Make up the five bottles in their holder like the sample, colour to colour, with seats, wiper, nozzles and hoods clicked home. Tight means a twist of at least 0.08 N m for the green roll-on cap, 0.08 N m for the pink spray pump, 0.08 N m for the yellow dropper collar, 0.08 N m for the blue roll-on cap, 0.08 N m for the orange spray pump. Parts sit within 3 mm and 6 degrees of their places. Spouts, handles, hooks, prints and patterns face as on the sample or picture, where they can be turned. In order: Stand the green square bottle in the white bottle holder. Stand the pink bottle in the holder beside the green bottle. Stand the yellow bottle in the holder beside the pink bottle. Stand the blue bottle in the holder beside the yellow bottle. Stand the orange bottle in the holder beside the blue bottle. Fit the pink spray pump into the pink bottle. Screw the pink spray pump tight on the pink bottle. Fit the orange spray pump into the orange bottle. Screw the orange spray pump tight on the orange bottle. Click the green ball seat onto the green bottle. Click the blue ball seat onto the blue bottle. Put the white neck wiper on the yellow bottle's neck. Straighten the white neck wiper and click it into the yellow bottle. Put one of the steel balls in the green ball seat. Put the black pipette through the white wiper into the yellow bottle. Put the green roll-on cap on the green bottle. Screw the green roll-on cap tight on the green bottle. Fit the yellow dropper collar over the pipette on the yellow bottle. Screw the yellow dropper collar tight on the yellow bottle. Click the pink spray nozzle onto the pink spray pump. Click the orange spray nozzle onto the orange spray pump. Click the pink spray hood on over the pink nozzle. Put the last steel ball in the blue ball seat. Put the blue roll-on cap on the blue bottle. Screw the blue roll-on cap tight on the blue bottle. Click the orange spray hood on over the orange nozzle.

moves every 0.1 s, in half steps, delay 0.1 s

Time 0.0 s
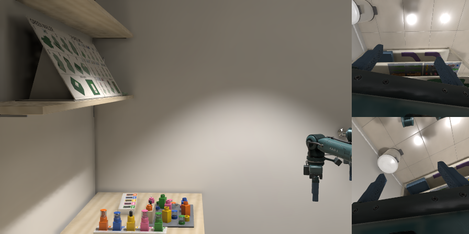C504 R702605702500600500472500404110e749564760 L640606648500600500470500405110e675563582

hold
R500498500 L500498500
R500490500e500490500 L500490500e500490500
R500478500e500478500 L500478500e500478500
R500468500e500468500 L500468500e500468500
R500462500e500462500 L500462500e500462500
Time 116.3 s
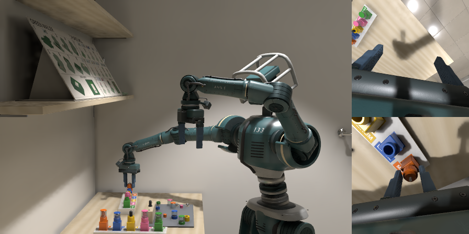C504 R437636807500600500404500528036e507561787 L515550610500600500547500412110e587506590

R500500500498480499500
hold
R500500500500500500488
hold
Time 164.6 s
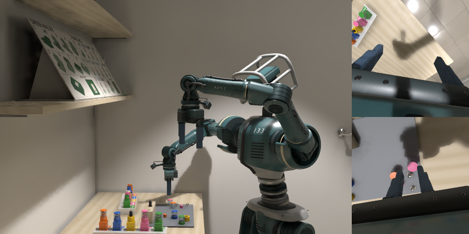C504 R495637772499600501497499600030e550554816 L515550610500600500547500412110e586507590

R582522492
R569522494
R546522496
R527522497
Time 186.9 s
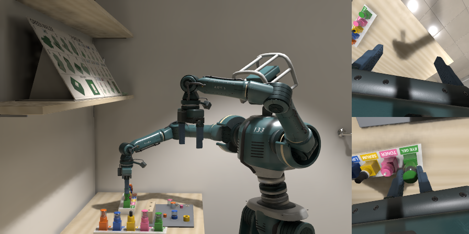C504 R441628749500600500512500401027e505555785 L515550610500600500547500412110e586507589

hold
R500506500
R500512500
R500514500
R500512500500508500505
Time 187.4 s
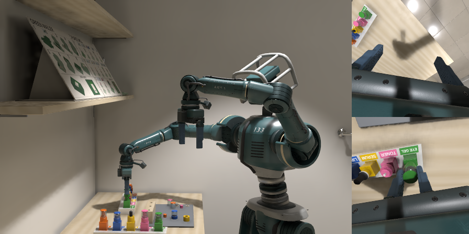C504 R441630749500600500511500401027e505555785 L515550610500600500547500412110e586507589

R500508500500544500500e497496497
R500504500499582502500e500494500
R502502501501600503500
R502502501502606501500
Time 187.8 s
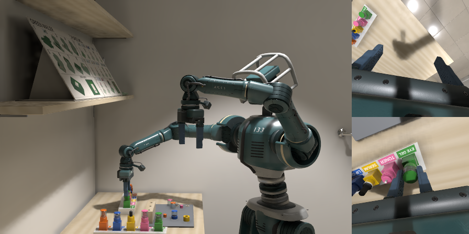C504 R441631749500600500480500402027e505555784 L515550610500600500547500412110e586507589

R499502502500606500500
R499504502500604500500
R502504501500606500500e500496500
R502504501502606501500
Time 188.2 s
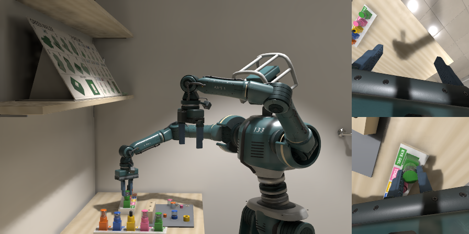C504 R441632749500600500416500445027e505555784 L515550610500600500547500412110e586507589

R500504500502606501500
R500504500502604501500
R501504503500606500500
R501504503500606500500e498494499
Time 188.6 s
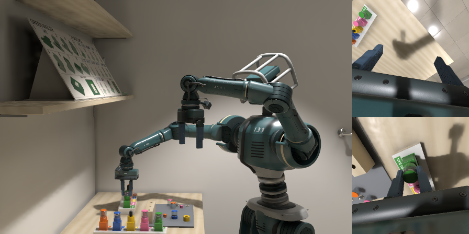C504 R441632749500600500402500521027e504555784 L515550610500600500547500412110e586507589

R502504501502606501500
R500502500502606501500
R500504500502604501500
R501504503500606500500
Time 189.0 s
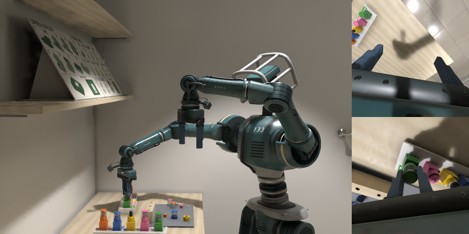C504 R441632749500600500447500585027e504554784 L515550610500600500547500412110e586507589

R501504503502604501500
R502504501502606501500e496494499
R502504501502606501500
R499504502502606501500
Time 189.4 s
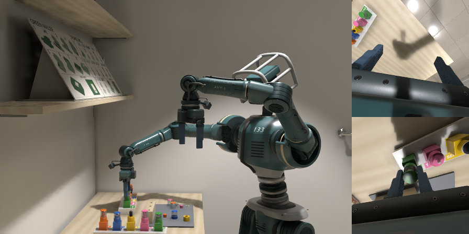C504 R441632749500600500523500597027e504554784 L515550610500600500547500412110e586507589

R499502502500604500500
R501502503500604500500
R502502501502606501500
R502502501502606501500e497492497 Le499500502
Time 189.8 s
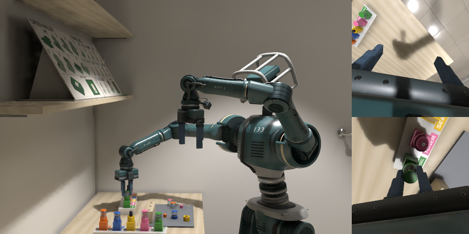C504 R441632749500600499585500553027e504554784 L515550610500600500547500412110e586507589

R500500500502606501500
R500500500502606501500
R501500503500606500500
R501500503500598500500
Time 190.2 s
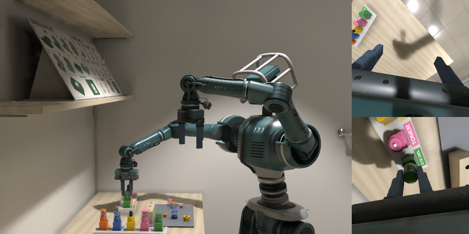C504 R441632749500600500597500476027e504553783 L515550610500600500547500412110e586507590

R500498500500562500500
R500498500
R500498500502504501500
hold
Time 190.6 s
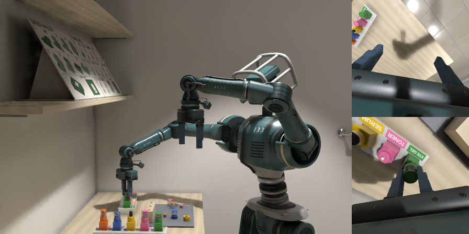C504 R441632749500600499576500435027e504553784 L515550610500600500547500412110e586507590

hold
hold
R499500502500500500510
R500500500500500500508
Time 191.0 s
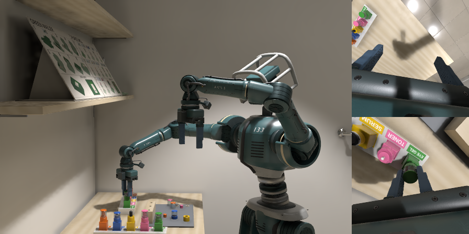C504 R441632749500600500575500434027e504553784 L515550610500600500547500412110e586507590

hold
R500500500
R500500500500492500500
R500500500501454498500
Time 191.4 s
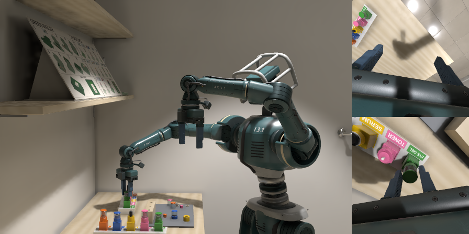C504 R441632750500600500575500434035e504553784 L515550610500600500547500412110e586507590

R500500500501412498500
R500500500501394498500e502498501
R502500501501390498500
R500500500499388497500
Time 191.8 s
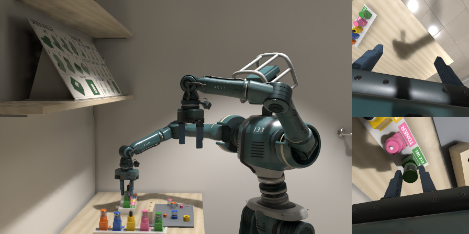C504 R441632750500600500598500482035e504553783 L515550610500600500547500412110e586506589

R500502500499390497500
R500500500498390499500e500498500 Le499500502
R500500500500390500500
R500500500500388500500
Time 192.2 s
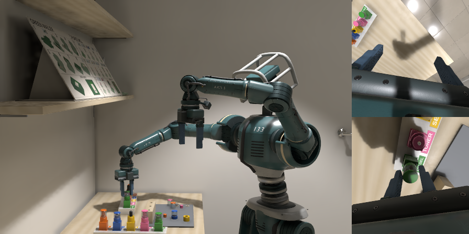C504 R441632750500600500580500561035e504553784 L515550610500600500547500412110e586506589

R500500500501390498500
R500500500499392497500
R500500500499390497500
R500500500501388498500
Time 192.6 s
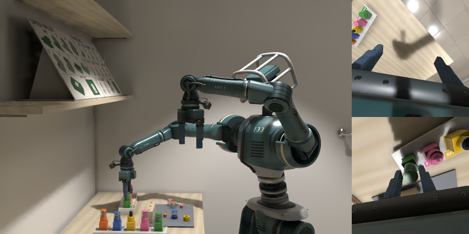C504 R441632749500600500509500600035e504554784 L515550610500600500547500412110e587506590

R500500500500388500500e500496500 Le499500502
R500500500498390499500
R500498500499390497500
R500500500501390498500
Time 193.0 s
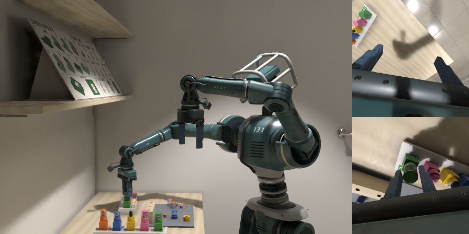C504 R441632750500600500432500574035e504554784 L515550610500600500547500412110e587506590

R500502500501390498500
R500500500499390497500
R500500500498390499500
R500500500500390500500e499494502
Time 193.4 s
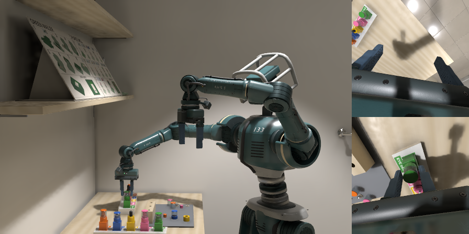C504 R441632750500600500400500500035e504555784 L515550610500600500547500412110e587506590

R500500500501396498500
R499500497501434498500
hold
hold
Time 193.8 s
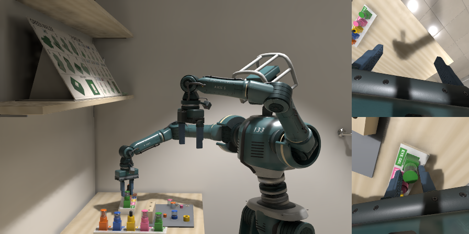C504 R441632749500600500423500436035e504555784 L515550610500600500547500412110e587506590

R499498502500500500488
hold
R500500500
hold
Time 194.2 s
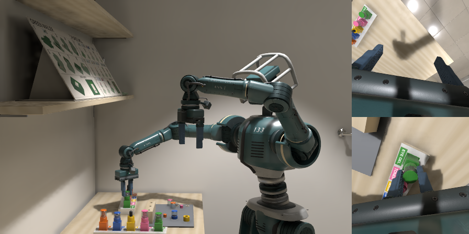C504 R441632750500600500424500435028e504555784 L515550610500600500547500412110e587506590

R500500500500508500500
R500500500499546502495
R500500500499588502500
R502500501500606500500
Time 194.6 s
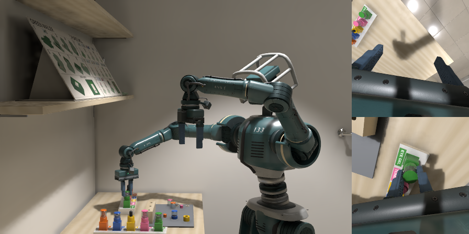C504 R441632749500600500415500447027e504555784 L515550610500600500547500412110e587506590

R500500500500608500500
R500500500501610503500e496494499
R500500500501612503500
R500500500501612503500
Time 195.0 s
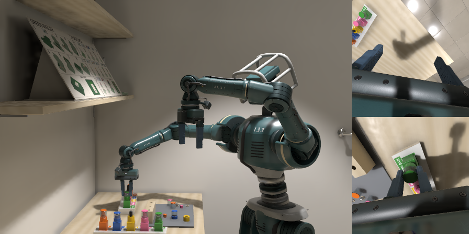C504 R441632749500600500403500524027e504555784 L515550610500600500547500412110e587506590

R499502502499612502500
R499502502499610502500
R499500502502610501500
R500500500502610501500e495494496
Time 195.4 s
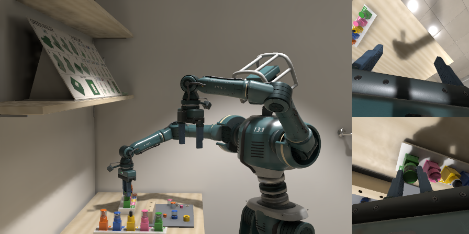C504 R441632749500600499453501588027e504555784 L515550610500600500547500412110e587506590

R500500500502610501500
R500500500501612503500
R501502503501612503500
R501502503502610501500
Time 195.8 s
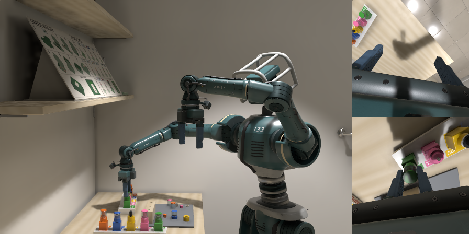C504 R441632749500600499533501594027e504554784 L515550610500600500547500412110e587506590

R499502502502610501500e495494496
R499502502502612501500
R500500500502610501500
R500500500502610501500
